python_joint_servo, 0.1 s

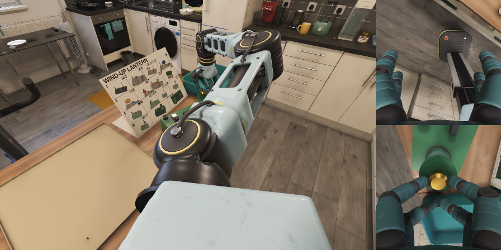R joints 66 124 -90 65 -74 75 155, 61 -772 185, -5 -8 -100, 82 -58 0, 26, tips 18 -21 131, 19 21 131, -19 8 127, -19 -8 127. L joints 125 68 -94 129 -61 104 -26, 328 226 344, 0 0 -100, 0 -100 0, 112, tips 19 66 131, 19 -66 131, -19 -66 131, -19 66 131. Torso joints 799. Base. Head -83 44. Camera 61 -84 623, 9 -71 -69, -99 -12 0
right.servo_j([1.152, 2.168, -1.575, 1.138, -1.286, 1.311, 2.706])
right.gripper.move(0.026)
right.move_thumb(0.018, -0.021, 0.131)
right.move_index(0.019, 0.021, 0.131)
right.move_middle(-0.019, 0.008, 0.127)
right.move_ring(-0.019, -0.008, 0.127)
left.servo_j([2.182, 1.186, -1.637, 2.249, -1.069, 1.809, -0.453])
left.gripper.move(0.112)
left.move_thumb(0.019, 0.066, 0.131)
left.move_index(0.019, -0.066, 0.131)
left.move_middle(-0.019, -0.066, 0.131)
left.move_ring(-0.019, 0.066, 0.131)
torso.move(0.799)
base.move(0.000, 0.000, 0.000)
head.move(-1.450, 0.767)

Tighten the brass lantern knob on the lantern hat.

right.servo_j([1.217, 2.191, -1.576, 1.176, -1.309, 1.302, 2.106])
right.gripper.move(0.037)
right.move_thumb(0.018, -0.027, 0.131)
right.move_index(0.019, 0.027, 0.131)
right.move_middle(-0.019, 0.021, 0.130)
right.move_ring(-0.019, -0.021, 0.130)
left.servo_j([2.183, 1.185, -1.636, 2.248, -1.068, 1.809, -0.453])
head.move(-1.448, 0.766)
